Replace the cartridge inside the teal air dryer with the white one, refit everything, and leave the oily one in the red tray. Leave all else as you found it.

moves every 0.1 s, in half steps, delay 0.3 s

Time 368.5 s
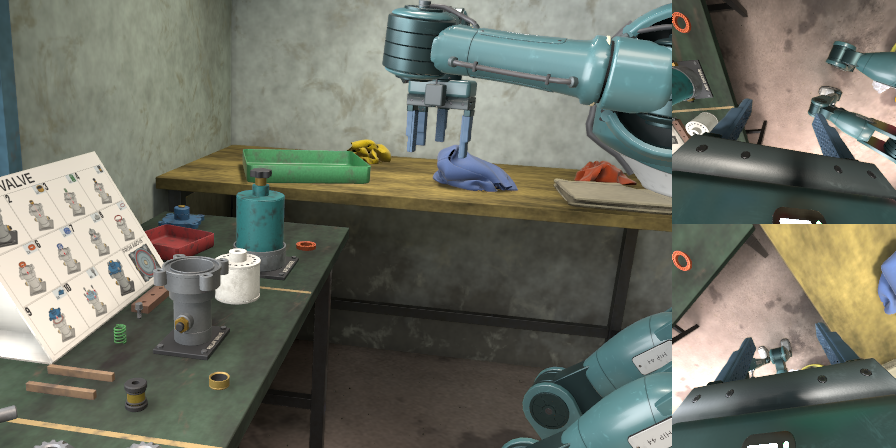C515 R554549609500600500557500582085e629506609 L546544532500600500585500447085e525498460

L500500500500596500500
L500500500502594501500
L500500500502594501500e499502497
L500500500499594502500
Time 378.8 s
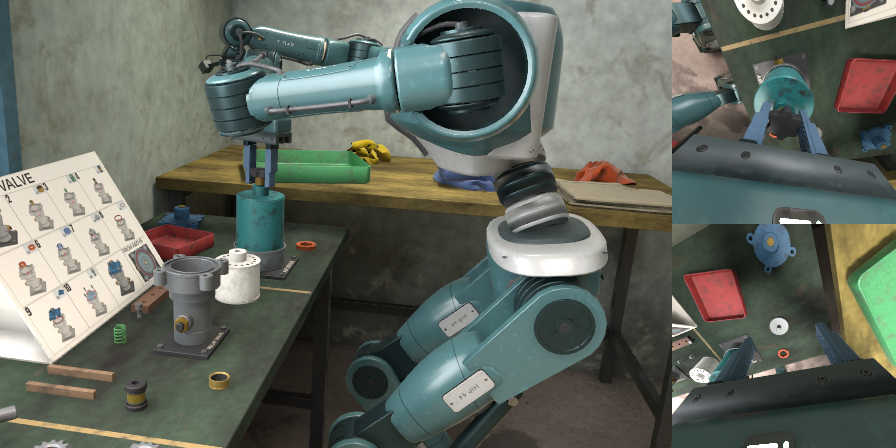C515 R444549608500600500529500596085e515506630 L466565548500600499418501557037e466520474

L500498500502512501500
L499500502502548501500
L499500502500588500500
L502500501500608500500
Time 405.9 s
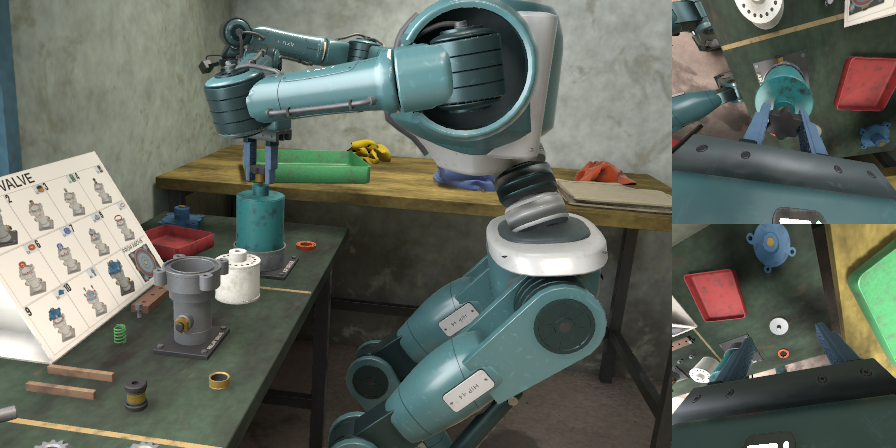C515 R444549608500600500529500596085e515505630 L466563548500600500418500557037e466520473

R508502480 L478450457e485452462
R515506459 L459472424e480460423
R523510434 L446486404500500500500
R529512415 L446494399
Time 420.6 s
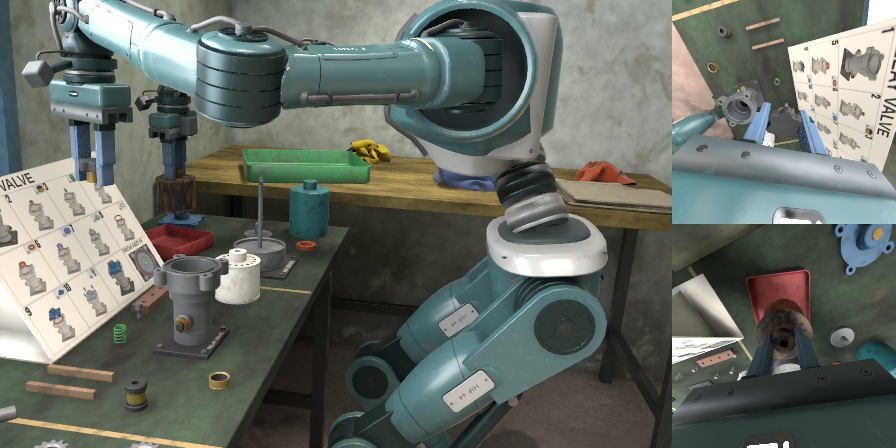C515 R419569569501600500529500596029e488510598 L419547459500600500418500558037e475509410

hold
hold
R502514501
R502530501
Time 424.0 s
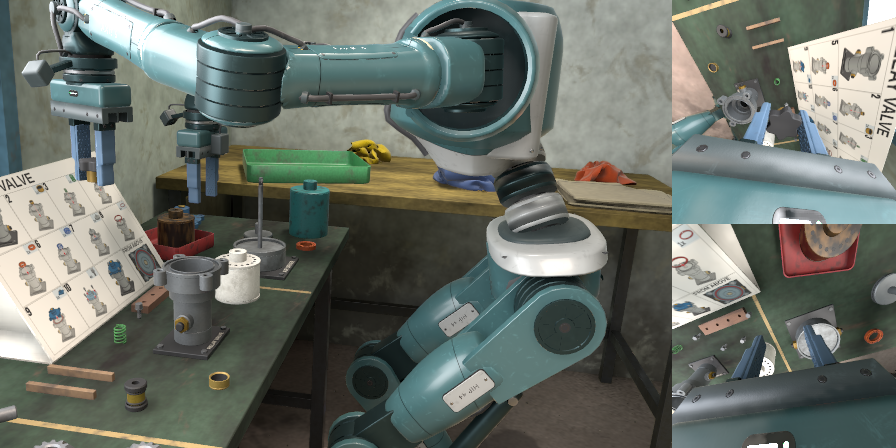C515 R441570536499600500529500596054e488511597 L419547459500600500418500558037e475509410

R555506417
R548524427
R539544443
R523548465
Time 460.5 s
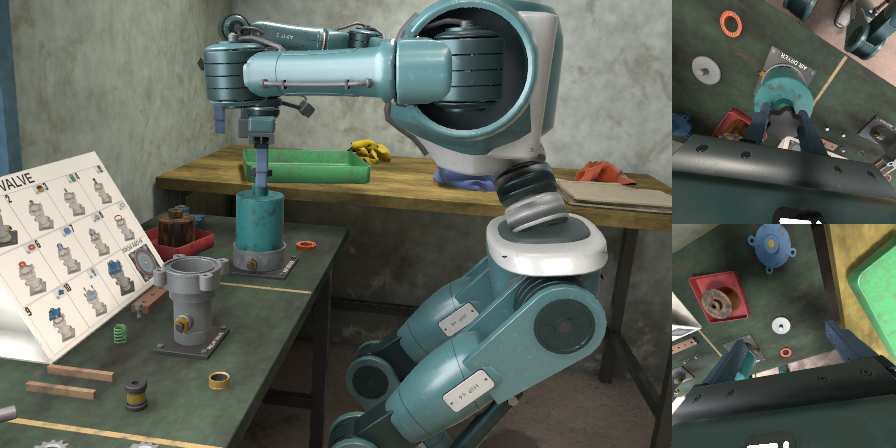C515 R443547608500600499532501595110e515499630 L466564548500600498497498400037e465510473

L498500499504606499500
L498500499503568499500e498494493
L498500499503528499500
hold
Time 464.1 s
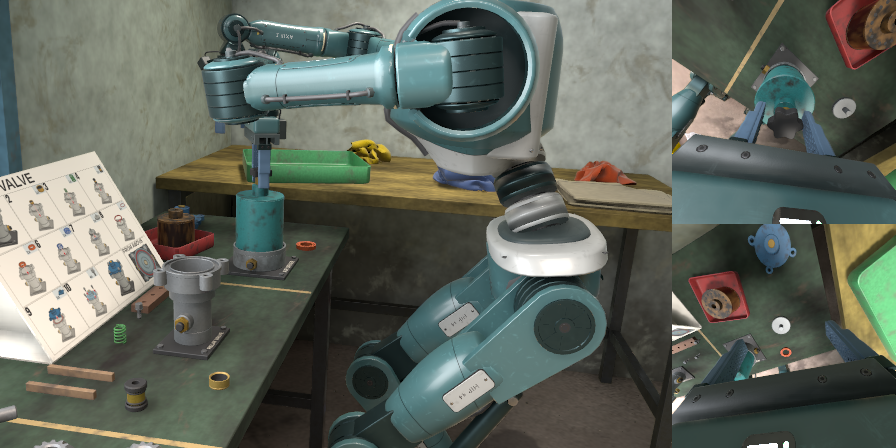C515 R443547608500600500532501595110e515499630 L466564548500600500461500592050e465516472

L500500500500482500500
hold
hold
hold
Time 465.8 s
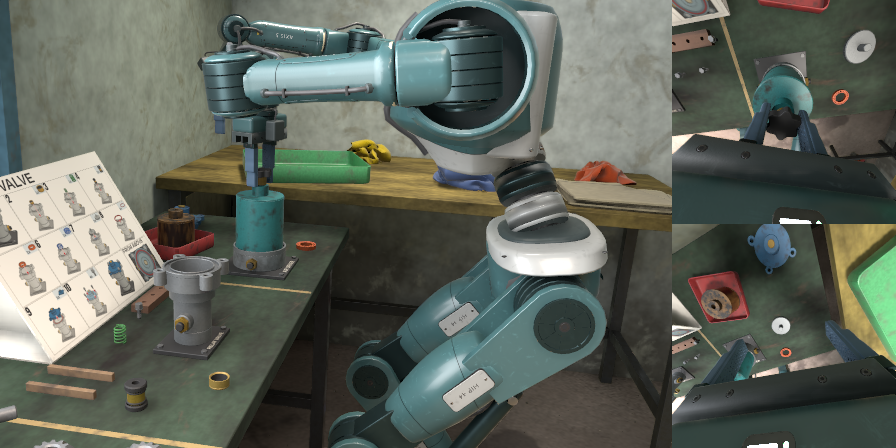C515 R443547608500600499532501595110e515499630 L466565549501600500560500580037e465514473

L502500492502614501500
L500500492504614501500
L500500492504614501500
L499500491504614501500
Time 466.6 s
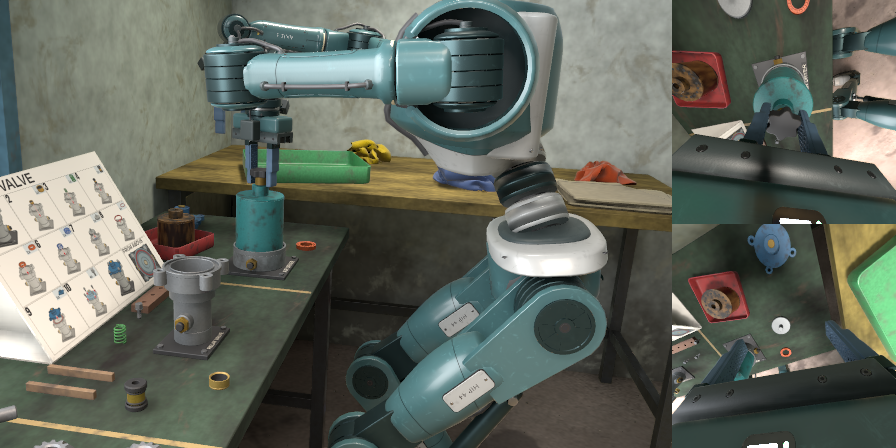C515 R443547608500600499532501595110e515499630 L466565549500600499576499435037e465511473

L495500494503614499500
L497500497503610499500e497496489
L497500497503596499500
L497500497503582499500
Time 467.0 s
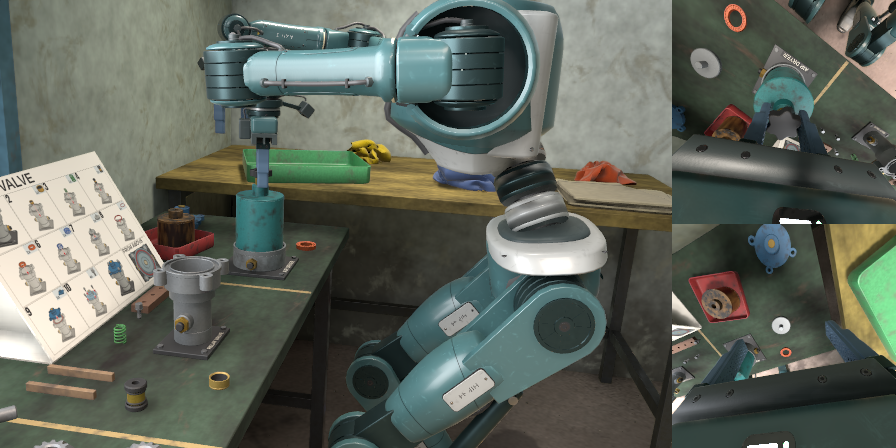C515 R443547608500600500532501595110e515499630 L466565548500600499505499400037e465510473

L496500499503576499500
L496500499503574499500
L498500499503574499500
L498500499503568499500e498494493
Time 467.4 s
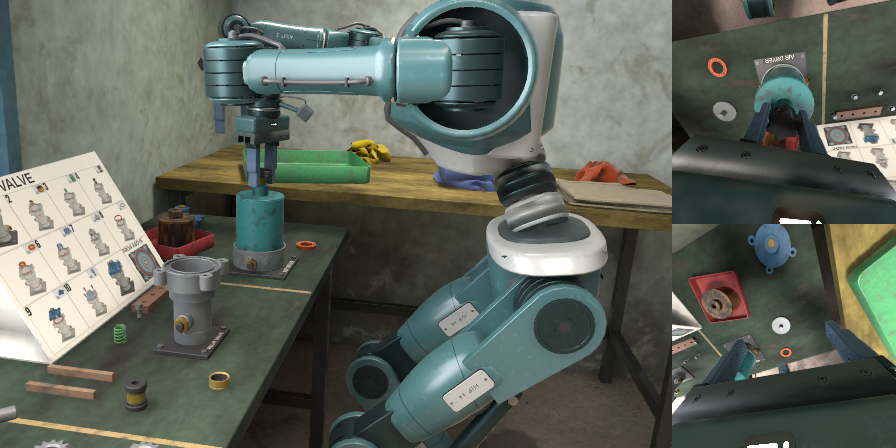C515 R443547608500600500532501595110e515499630 L466565548499600499443499418037e465510473

L498500499503544499500
hold
hold
hold
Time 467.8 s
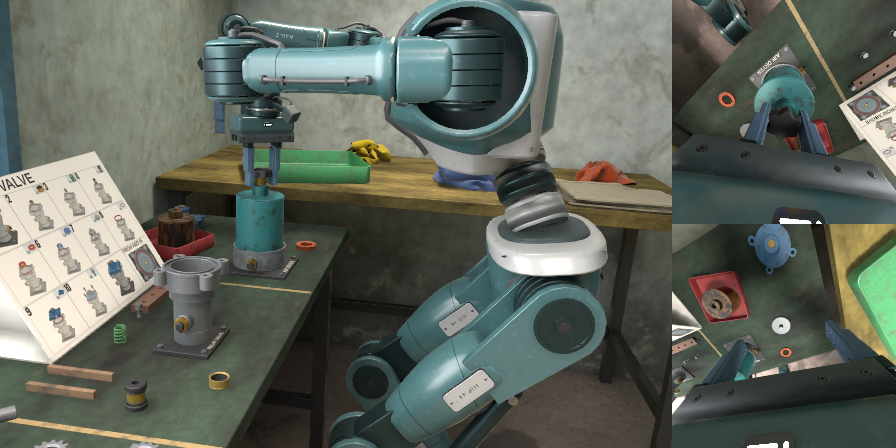C515 R443547608500600500532501595110e515499630 L466565548499600499413499451037e464509473

L499500502501500498513
L499500502501498498500
hold
L500500500503490499500
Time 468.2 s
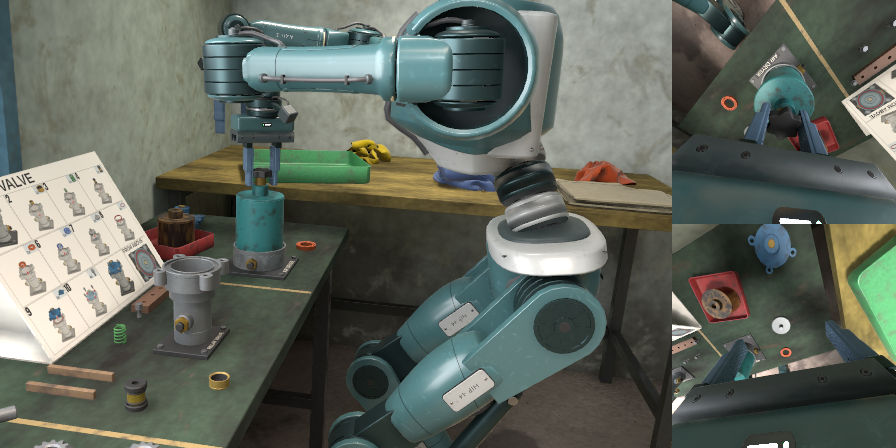C515 R443547608500600500532501595110e515499630 L466565548499600499409499458039e464509472

L501500498503452499500
L501500498501412498500
L500500500498392499500e501500504
L499500502498388499500
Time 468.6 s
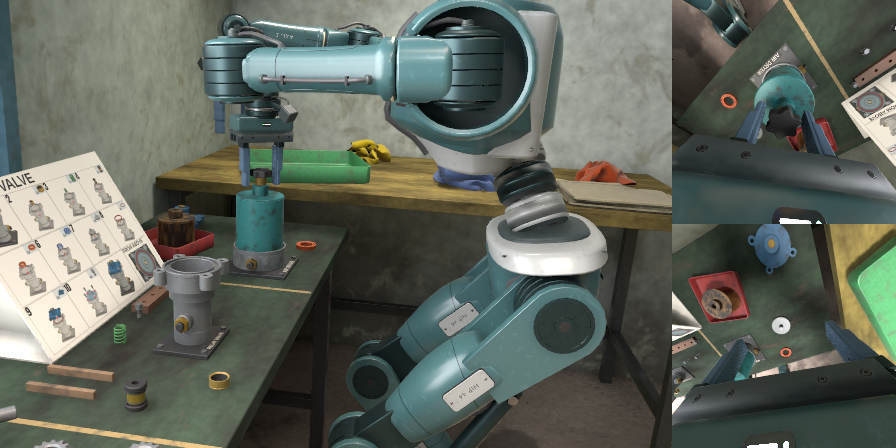C515 R443547608500600500532500595110e515499630 L466565548500600500413500451050e464509472

L499500502500386500500
L500500500500386500500
L500500500500386500500e500500500
L500500500500386500500
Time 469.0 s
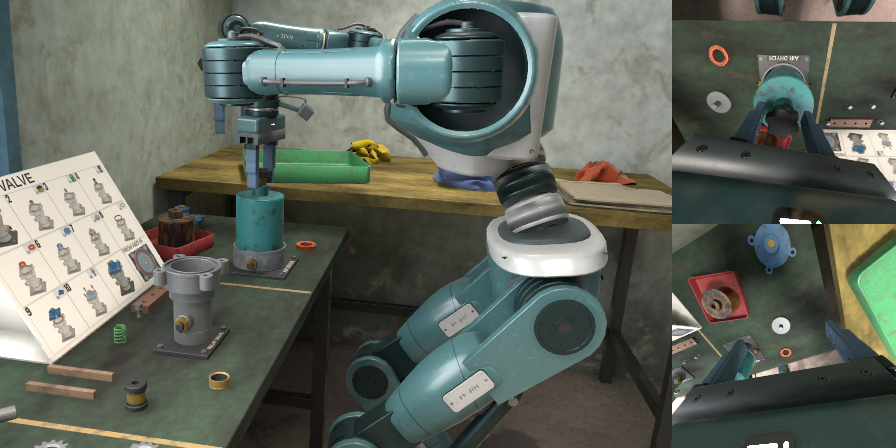C515 R443547608500600500532500595110e515500630 L466565548500600500472500404050e464510472

L500500500500388500500
L500500500501388498500e500504500
L500500500499386497500
L501500498498386499500
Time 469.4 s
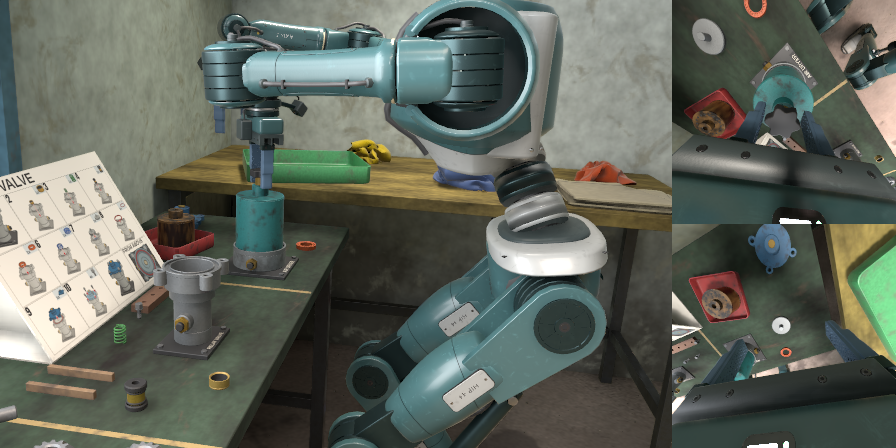C515 R443547608500600500532501595110e515499630 L466565548500600500552500415050e464511472

L500500500500386500500e500502500
L500500500500388500500
L500500500501388498500
L502500501501386498500
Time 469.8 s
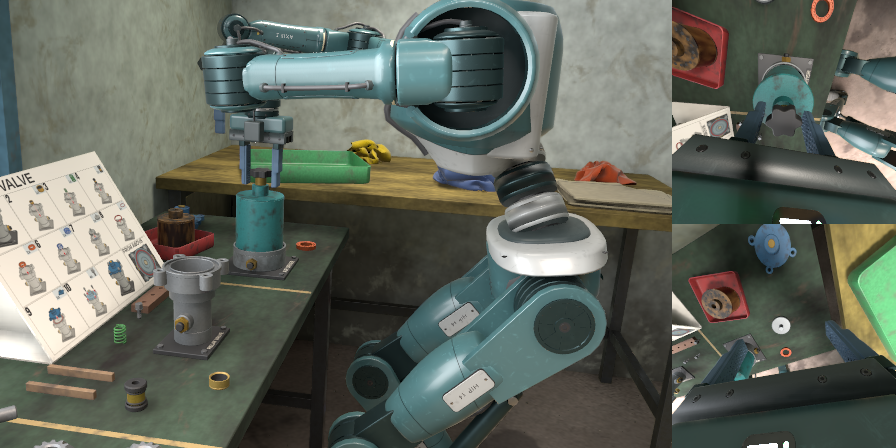C515 R443547608500600500532500595110e515499630 L466565548500600500598500480050e465512472

L500500500500386500500e500502500
L500500500498388499500
L500500500500388500500
L500500500500388500500
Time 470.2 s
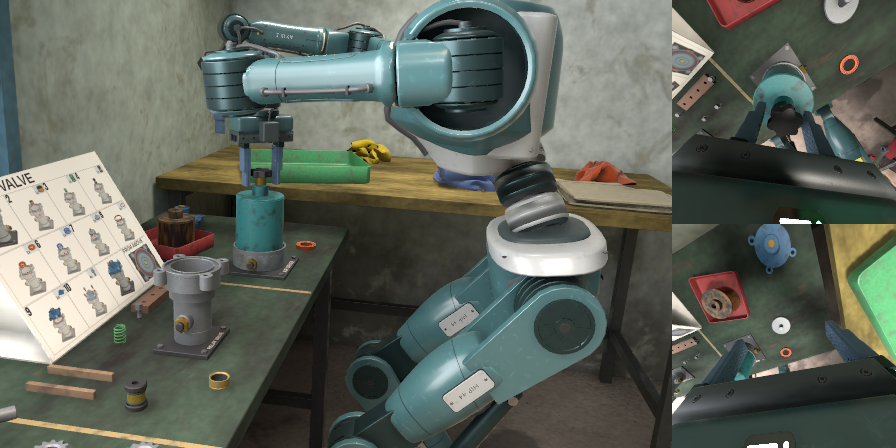C515 R443547608500600500532500595110e515499630 L466565548500600500581500559050e465513472

L500500500501386498500e500502500
L500500500501386498500
L498500499500388500500
L500500500500390500500
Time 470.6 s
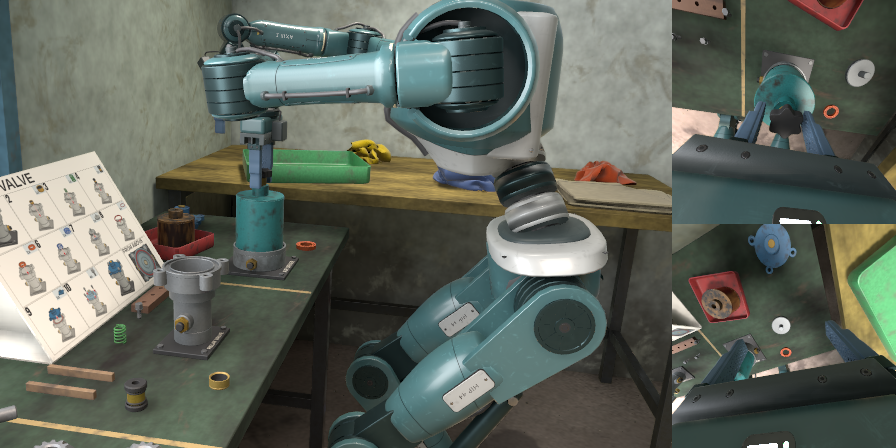C515 R443547608500600500532500595110e515499630 L466565548500600500512500599050e465515472

L500500500500404500500
L502500501501422498479
L500500500500454500500e500498500
L500500500500482500500
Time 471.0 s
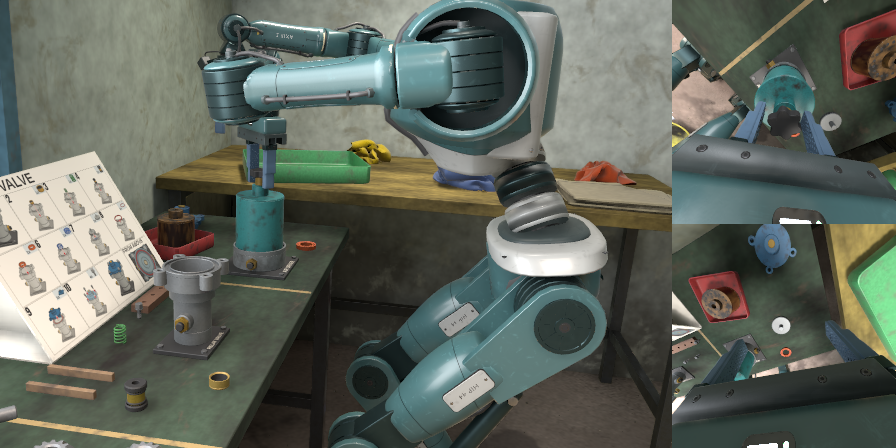C515 R443547608500600500532500595110e515499630 L466565548500600500436500577050e465516472

hold
hold
L501500498500532500500
L501500498500562500500
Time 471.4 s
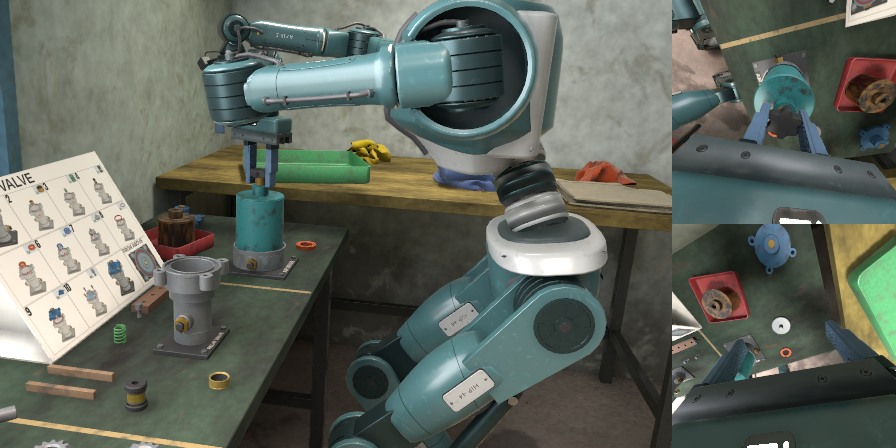C515 R443547608500600499532501595110e515499630 L466565548500600500417500556037e465516472

L501500498500574500500
L501500496500574500500
L501500496500574500500
L501500496499574502500
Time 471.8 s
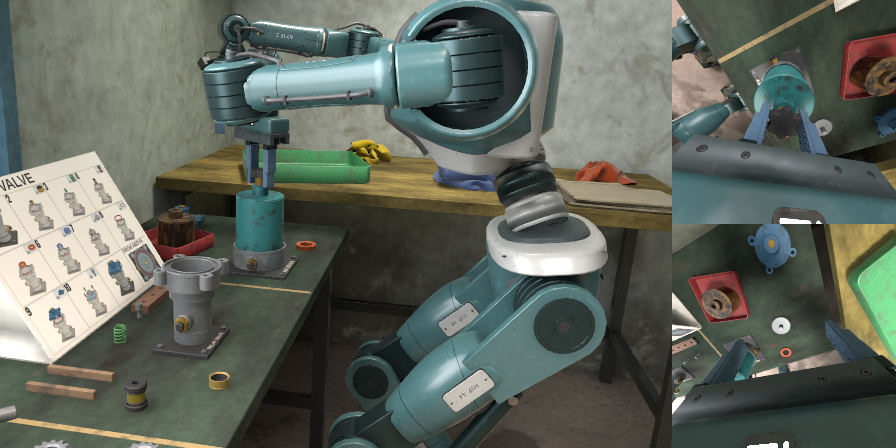C515 R443547608500600500532501595110e515499630 L466565548500600500435500576037e465516473

L501500496499576502500
L501500496499574502500e497488495
L501500496499574502500
L501500496501574503500
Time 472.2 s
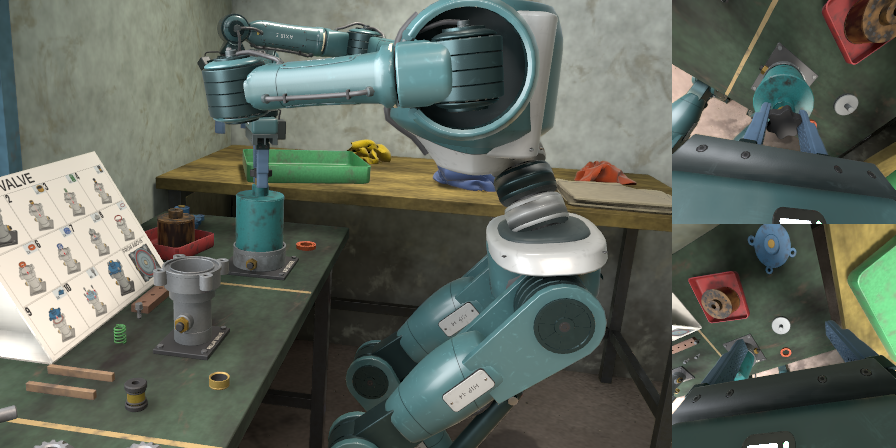C515 R443547608500600499532501595110e515499630 L466565549500600500482500598037e465516473

L501500496501576503500
L501500496501576503500
L501500496501574503500
L501500496501574503500
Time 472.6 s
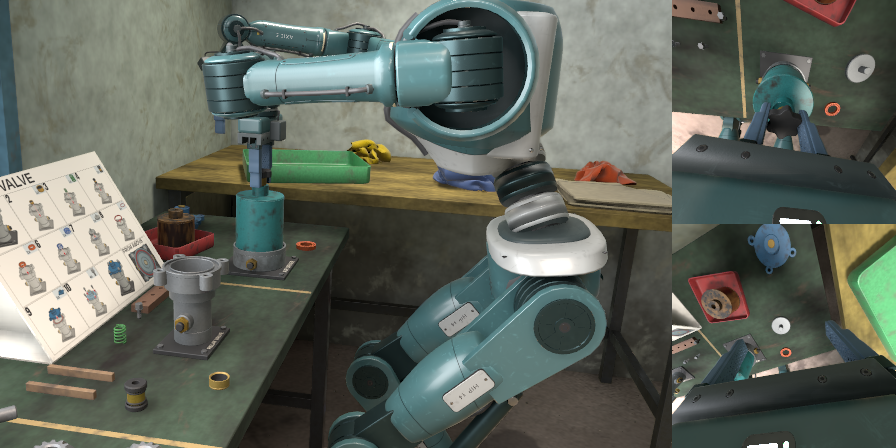C515 R443547608500600499532501595110e515499630 L466565549501600500534500594037e465514473

L501500496501574503500
L501500496502574501500e497490495
L501500496502574501500
L501500496504574501500
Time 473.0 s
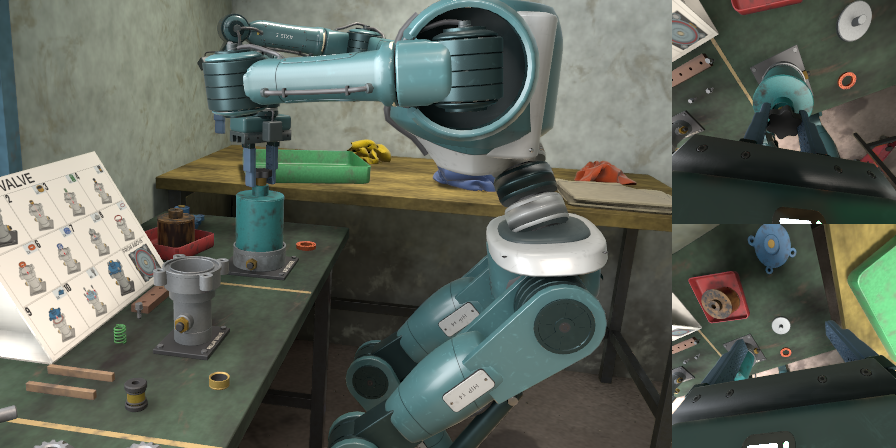C515 R443547608500600499532501595110e515499630 L466565549501600499577500564037e465514473

L501500496504576501500
L500500500500490500500
hold
hold
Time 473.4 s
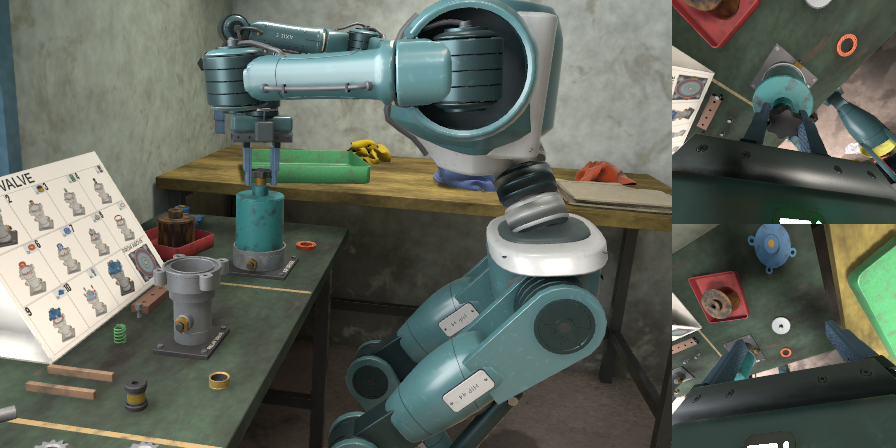C515 R443547608500600499532501595110e515499630 L466565549500600499598500520037e465512473

hold
hold
L501498498500496500510
L501498498500496500523
L500498500
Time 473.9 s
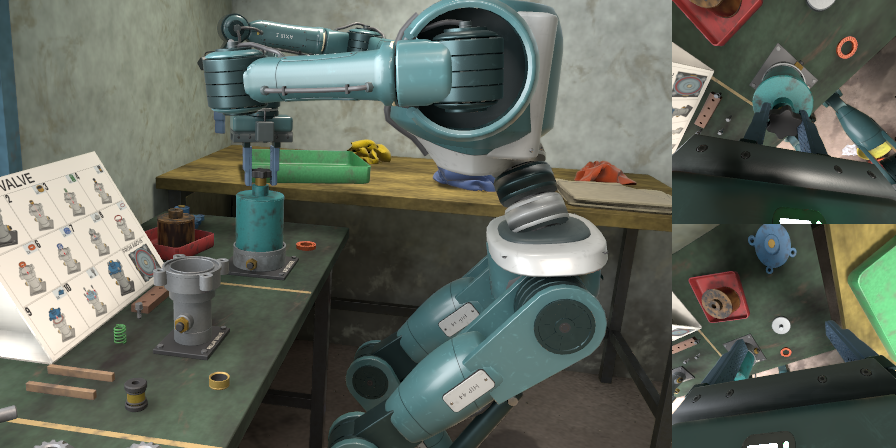C515 R443547608500600500532500595110e515499630 L466565549500600499596500529037e465513473

hold
hold
L500496500
L500478500
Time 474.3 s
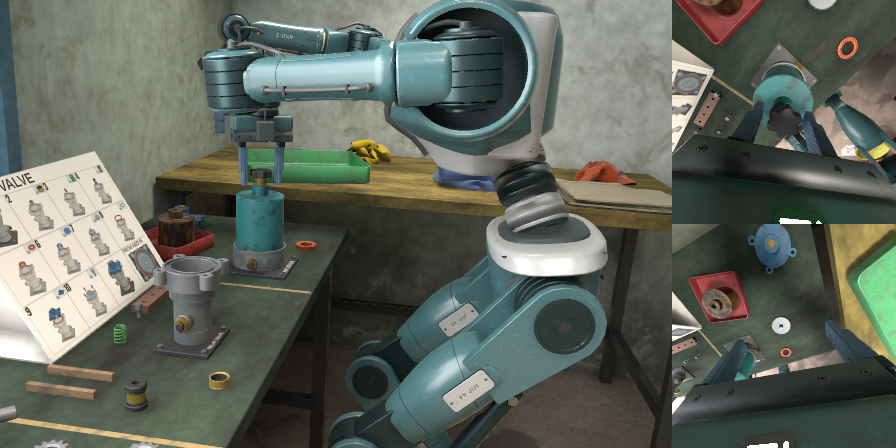C515 R443547608500600500532500595110e515499630 L466565548500600499595500530059e465513473

L500456500
L504430495e497460497
L509416484502500501540e493454487
L526428458502500501540e490466463
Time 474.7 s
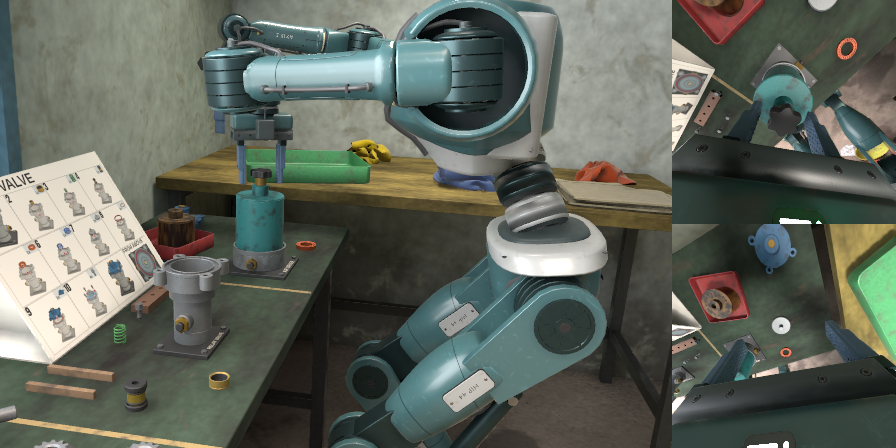C515 R443547608500600500532500595110e515499630 L466563549500600499595500530060e465512473

L542452431500500500540e487478440
L548470421500500500536
L547478423e492484432
L539486437e498468447
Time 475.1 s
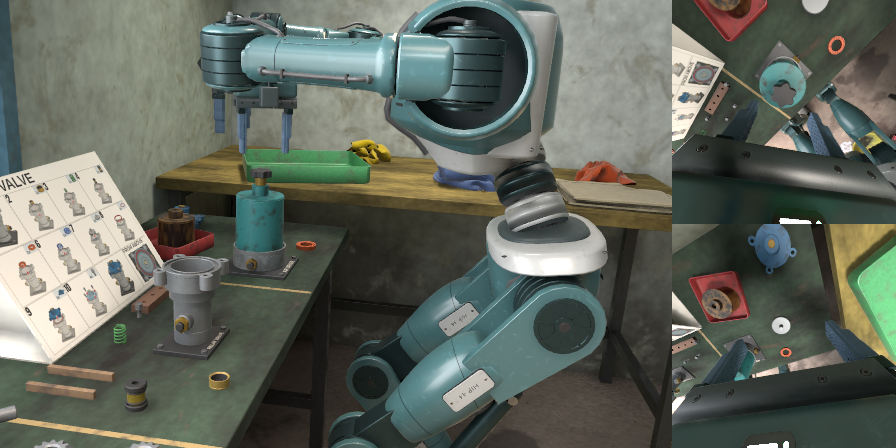C515 R443547608500600499532501595110e515499630 L469547545500600500595500530074e464504469

L528492456
L515498478
hold
hold
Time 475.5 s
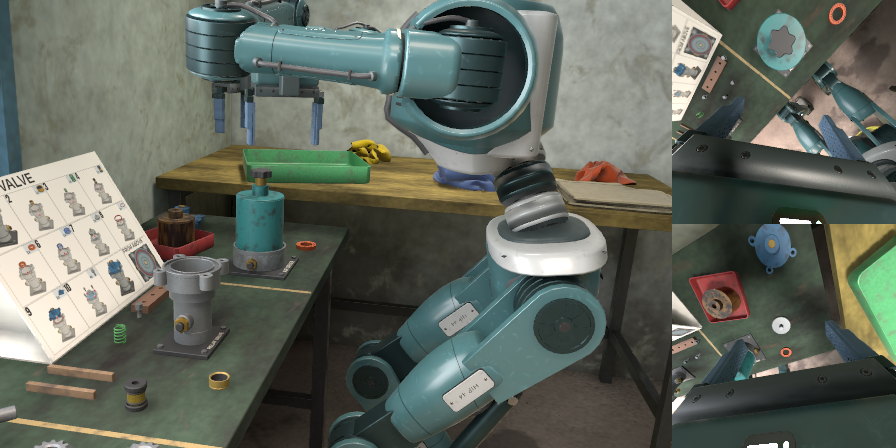C515 R443546608500600500532501595110e515499630 L478542529499600500595500530109e462499456

hold
hold
hold
hold
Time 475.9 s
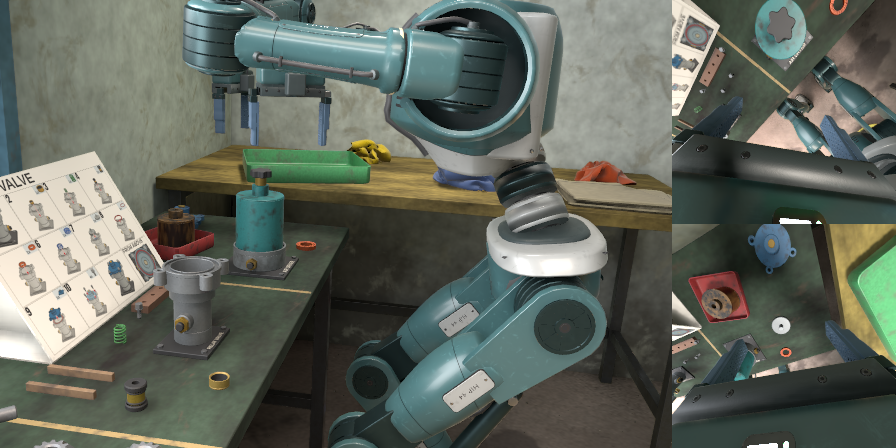C515 R443547608500600500532501595110e515499630 L480542526500600500595500530110e462498453

hold
hold
hold
hold
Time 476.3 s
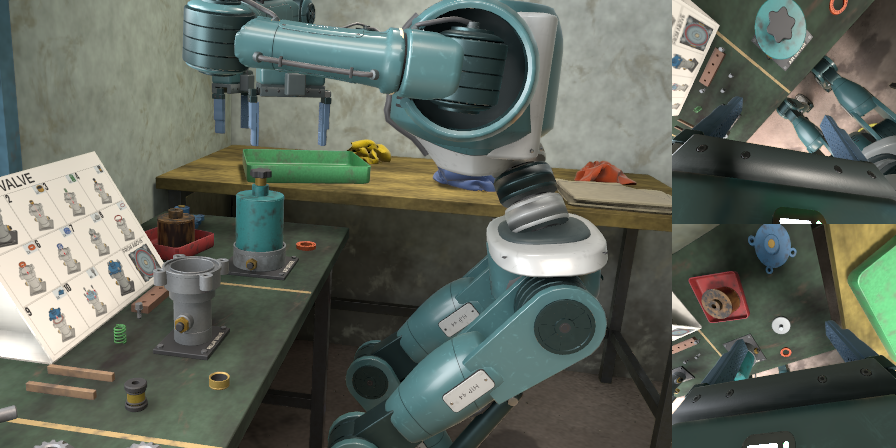C515 R443547608500600500532500595110e515499630 L480542526500600500595500530110e462498453

hold
hold
hold
hold
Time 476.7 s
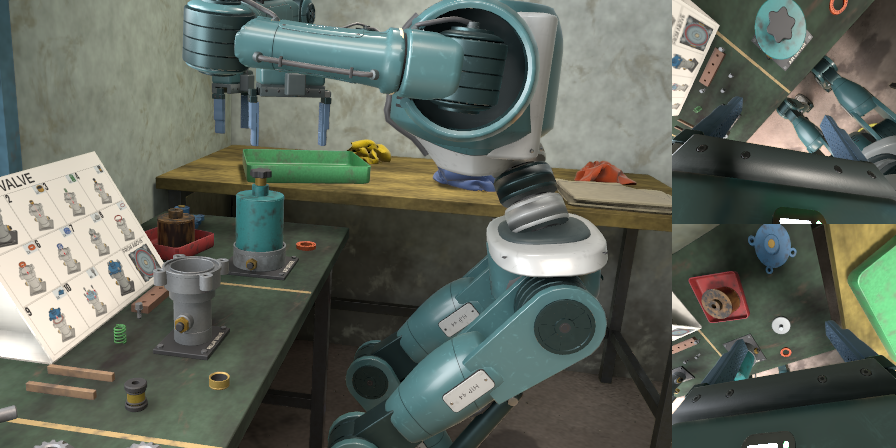C515 R443547608500600500532500595110e515499630 L480542526500600500595500530110e462498453

done
